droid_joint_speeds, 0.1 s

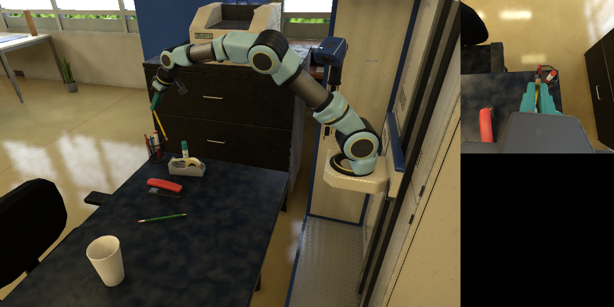R joints 74 42 -28 67 21 44 -4, 144 -898 293, -8 -53 -84, -99 14 1, 6. Torso joints 593. Camera 1123 -205 783, -79 -30 -53, -34 94 -4

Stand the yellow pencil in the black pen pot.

[0.02, 0.18, -0.13, -0.16, 0.03, -0.40, 0.24, 1.00, 0.000]
